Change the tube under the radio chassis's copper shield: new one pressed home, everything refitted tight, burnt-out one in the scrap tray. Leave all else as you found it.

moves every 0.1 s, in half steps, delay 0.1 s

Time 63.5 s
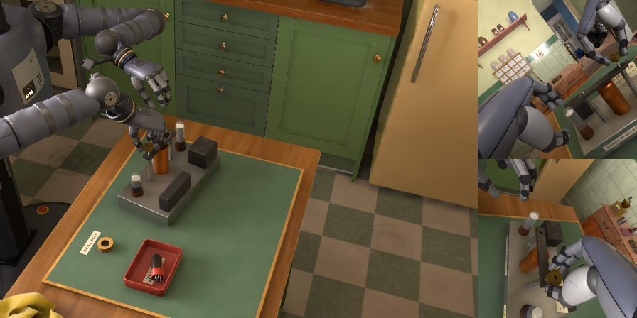C541 R460721515500600500586500551019t515528625i524561626m506562625r490543556l478542551e379677450 L461721559544584468432554549038t514480624i523427626m506427625r490459566l479461560e444714662

R500500500
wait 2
R500502500504500501500
R502506500506500499500
R502510500
R500510500502500500500
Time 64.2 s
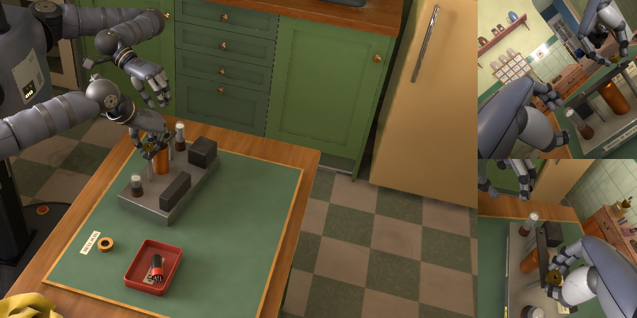C541 R461722515500600502586499551019t515528625i524561626m506562625r490543556l478542551e379678449 L461721559544584468432554549038t514480624i523427626m506427625r490459566l479461560e444714662

R500510502
R500510502500504500500
R500506500500522500500
R498502500500544500500e496474507
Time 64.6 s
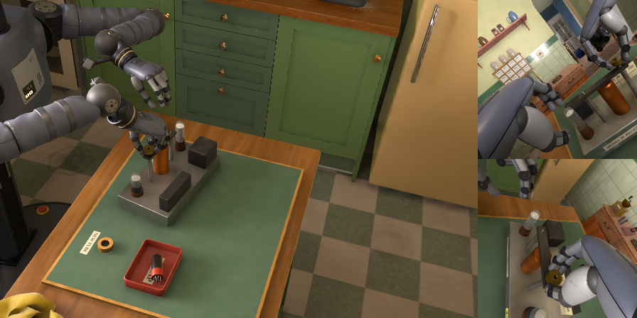C541 R461724515500600503586499550019t515528625i524561626m506562625r490543556l478542551e379679449 L461721559544584468432554549038t514480624i523427626m506427625r490459566l479461560e444714662

R500500500500566500500
R500500500500580500500
R500500500500578500500
R500500502500564500500e528460534
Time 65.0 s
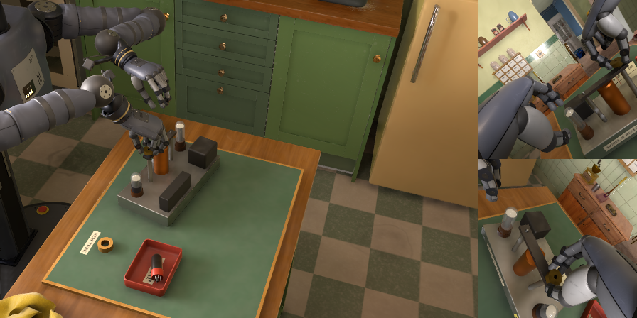C541 R461724515501600503599499515019t515528625i524561626m506562626r490543556l478542551e380673452 L461720559544584468432554549038t514480624i523427626m506427625r490459566l479461560e444714662

R500498502500542500500
R500498500500520500500
hold
hold
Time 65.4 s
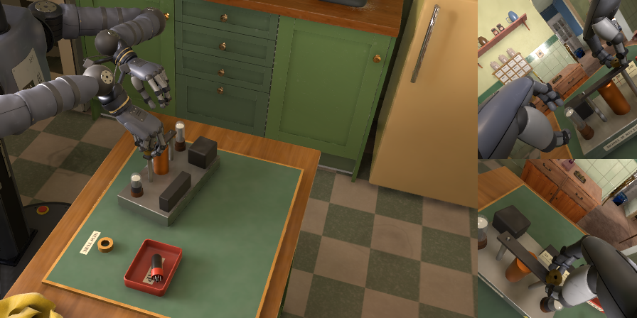C541 R461724515502600502597499475018t514528624i524561626m506562626r490543556l478542551e385667457 L461721559544584468432554549038t514480624i523427626m506427625r490459566l479461560e444714662

Rt500513497i499493498m500493498
R498500502t500504499i500498499m500498499
Rt500499500i500501500m500501500
Rt500498500i500502500m500502500
R500500500t500497500i499503500m500503500
Rt500496500i499505500m500505500
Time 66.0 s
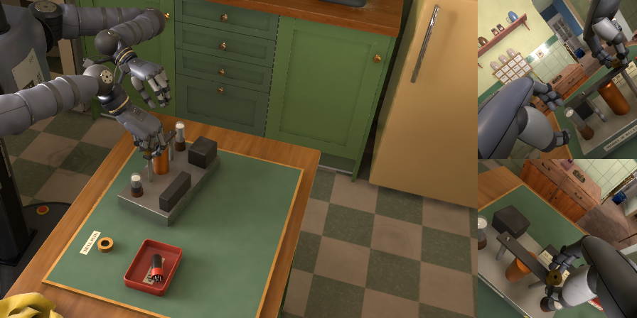C541 R461724515502600502597499475023t514526625i524563626m506565626r490543556l478542551e385667457 L461721559544584468432554549038t514480624i523427626m506427625r490459566l479461560e444714662

R500500500t501493500i500510500m500508500r500500503l500499501
Rt501497500r500498506l501498505
Ri500505500r501496505l500498504
Rm500501499r500498505l501498506
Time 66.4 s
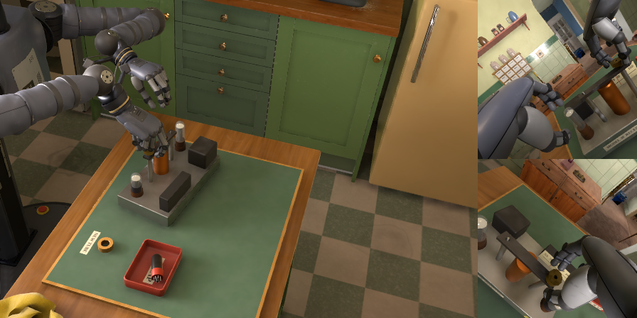C541 R461724515502600502597499475037t515520625i524572626m506572626r490542560l478540554e385667457 L461721559544584468432554549038t514480624i523427626m506427625r490459566l479461560e444714662

Rr500500502
R507500497498500502500r500500502l501500504
R515500497495498503500r500500502l500500502
R523500509497494504500
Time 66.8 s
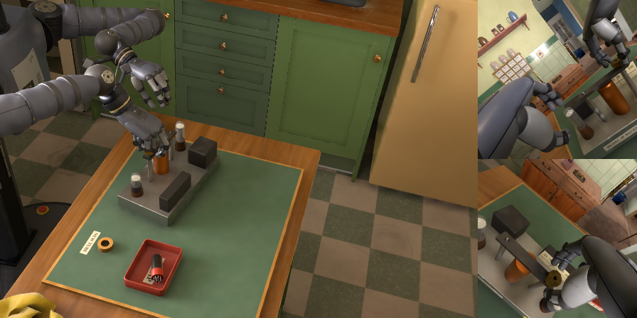C541 R462724515501600501597499475036t515521625i523573626m506573625r490541564l479539559e385667458 L461720559544584468432554549038t514480624i523427626m506427625r490459566l479461560e444714662

R526500522500488502500r500500502
R533500517500486500500t500504499
R538500502500486498500
R535500481500486498500t499507499
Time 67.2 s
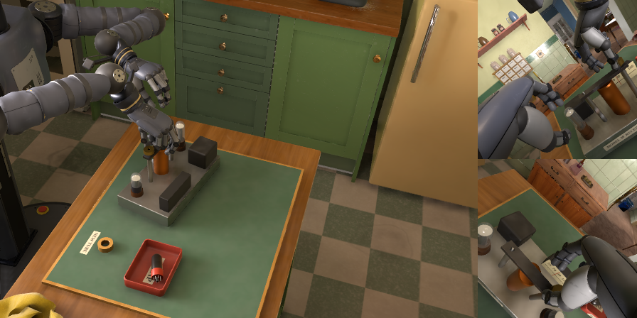C541 R467724518500600500599500483040t517518625i523573626m506573625r490540566l478539559e389667460 L461720559544584468432554549038t514480624i523427626m506427625r490459566l479461560e444714662

R521502466500486500500
R498502459500486500500t495503499
R476502466500486500500t495500500
R462500484500486500500t496497500
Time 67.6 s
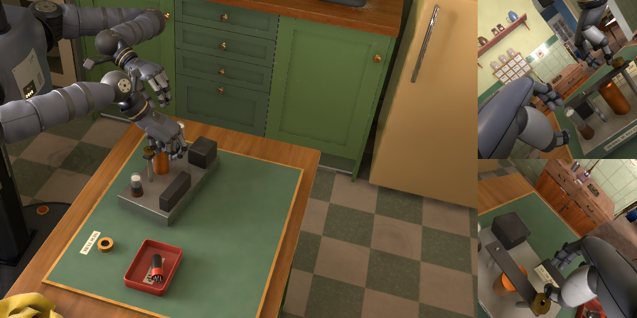C541 R470725512500600500600500493030t516527623i523573626m506573625r490540566l478539559e388670458 L461721559544584468432554549038t514480624i523427626m506427625r490459566l479461560e444714662

R460500504500486498500t498495501
R469500522500484498500t500494501
R481500533500484500500t501494501e499492504
R496500538500486502500t503496501
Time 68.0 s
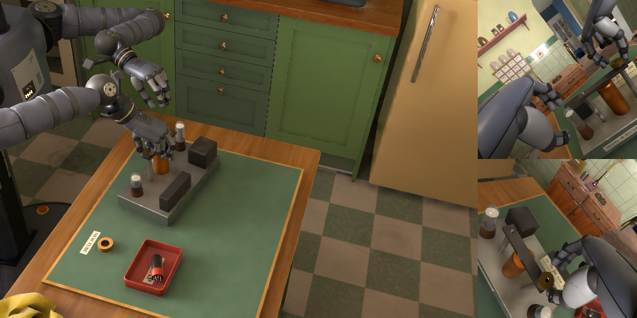C541 R463725513501600501600499504036t511522624i523573626m506573625r490540566l478539559e382673453 L461720559544584468432554549038t514480624i523427626m506427625r490459566l479461560e444714662

R510500539500488500500t504499501
R527500528500486500500t505502500
R538500514500486500500t504504500
R538500492500486500500t502506499
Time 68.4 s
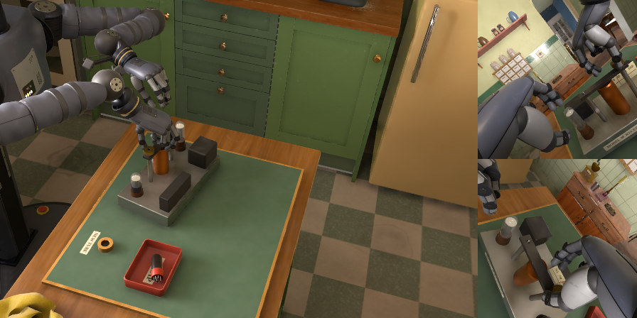C541 R466725520500600500599500515042t517516625i523573626m506573625r490540566l478539559e386671456 L461720559544584468432554549038t514480624i523427626m506427625r490459566l479461560e444714662

R530500474500486500500t499506499
R510500461500486500500t496505499
R488502459500486500500t494501500
R469502471500486500500t494497501
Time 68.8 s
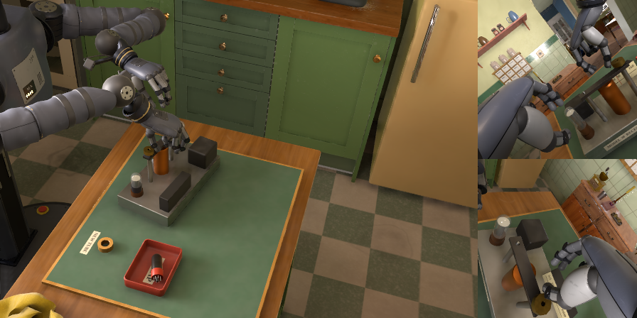C541 R471724517500600500597500524031t520526623i523573626m506573625r490540566l478539559e388673456 L461721559544584468432554549038t514480624i523427626m506427625r490459566l479461560e444714662

R459502490500486500500t496494501
R461500510500486500500t499493501
R467500520500488500500t501494501
R475500513t503496501e487496495
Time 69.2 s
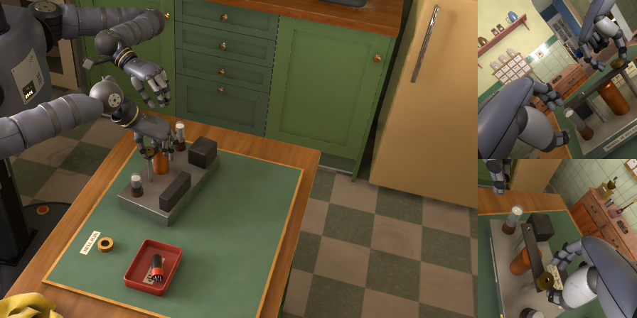C541 R463725514500600500594500535036t511521624i523573626m506573625r490540566l478539559e382677451 L461721559544584468432554549038t514480624i523427626m506427625r490459566l479461560e444714662

R482500500500498500500t504498500
R489500496t503501500
hold
R500500500t500502500
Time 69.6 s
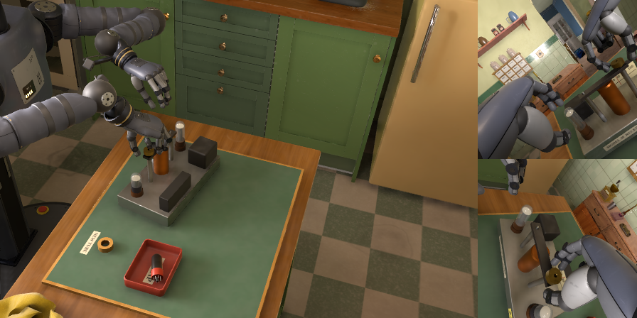C541 R460725515500600500593500536038t515519625i523573626m506573625r490540566l478539559e379676450 L461720559544584468432554549038t514480624i523427626m506427625r490459566l479461560e444714662

hold
Rt500501500
hold
R504500501
R513498505
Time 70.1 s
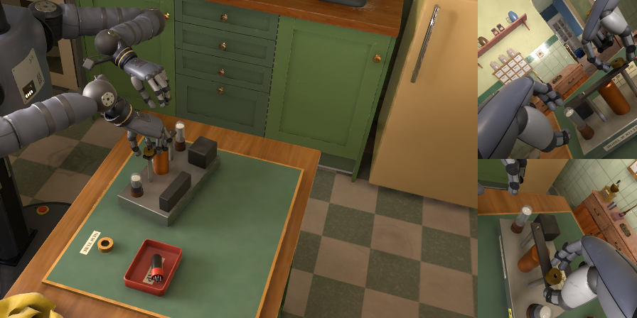C541 R460725515500600500593500536036t515521625i523573626m506573625r490540566l478539559e379676450 L461721559544584468432554549038t514480624i523427626m506427625r490459566l479461560e444714662

R515498517500496500500
R508500528500490500500
R512500533500490500500
R522500531500492500500t501504499
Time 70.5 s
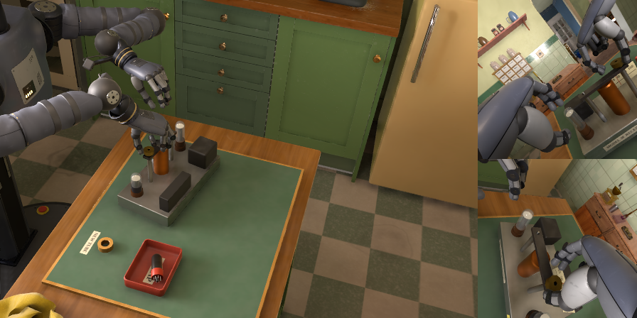C541 R462725517500600500592500538039t514518625i523573626m506573625r490540566l478539559e382676452 L461721559544584468432554549038t514480624i523427626m506427625r490459566l479461560e444714662

R536500516t500506499
R542500496t498506499
R534502476t496505499
R517502459
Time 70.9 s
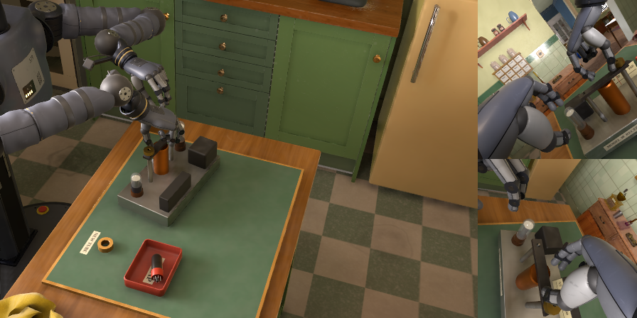C541 R468725522500600500590500543035t519522624i523573626m506573625r490540566l478539559e388675455 L461720559544584468432554549038t514480624i523427626m506427625r490459566l479461560e444714662

R493502456t496500500e475508483
R474500466t497497500e466504479
R464500486t498495501e467504481
R462500504t500495501e474502486
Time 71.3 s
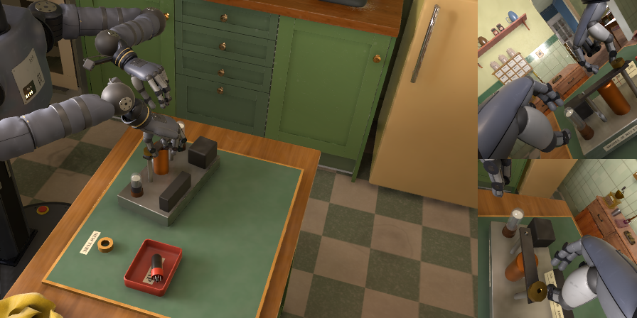C541 R469725514500600500590500543031t514527623i523573626m506573625r490540566l478539559e384677452 L461721559544584468432554549038t514480624i523427626m506427625r490459566l479461560e444714662

R469500520500498500500t502495501e489498496
R481500531t504497501e503492505
R499500536
R515500536t504501500
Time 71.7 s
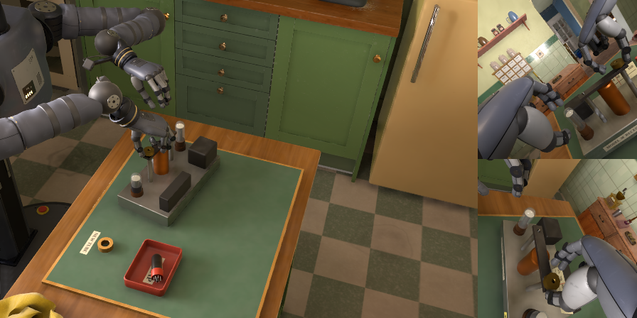C541 R462725517500600500590500544039t512518624i523573626m506573625r490540566l478539559e381677451 L461720559544584468432554549038t514480624i523427626m506427625r490459566l479461560e444714662

R530500525t503504500
R541500509
R537500487t499506499
R528500465t496505499
